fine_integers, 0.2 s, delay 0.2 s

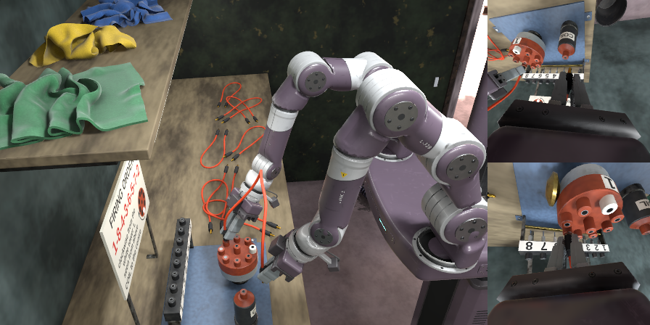R 531 -56 976, 54 30 -79, -49 87 -1, 14. L 437 163 1058, 55 -20 -81, 34 94 0, 14. Base. Camera 465 798 1831, 1 -81 -58, -100 3 -6
53099,-5629,97564,-6403,24064,2092,1361,43667,16272,105822,4408,24838,-1403,1361,0,0,0

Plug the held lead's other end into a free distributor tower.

52994,-5627,95480,-6480,24401,2035,13,43819,16269,105780,4402,24865,-1424,36,3,-21,1
